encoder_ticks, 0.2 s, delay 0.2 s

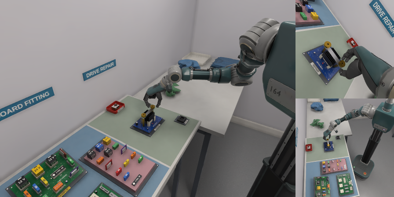R joints -38 34 38 108 41 -54 7, 304 -515 104, -1 -2 -100, 92 -40 0, 32, tips 15 23 124, 24 70 125, 6 70 125, -10 39 64, -21 39 58. Torso joints 889. Base. Camera 542 304 681, -21 -82 -53, -97 24 1
1617,2440,2478,3279,2513,1438,2133,32,15,23,124,24,70,125,6,70,125,-10,39,64,-21,39,58,889,0,0,2048

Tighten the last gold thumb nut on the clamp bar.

1564,2614,2457,3100,3062,1442,1431,32,15,23,124,24,70,125,6,70,125,-10,40,66,-21,39,59,889,0,0,2048
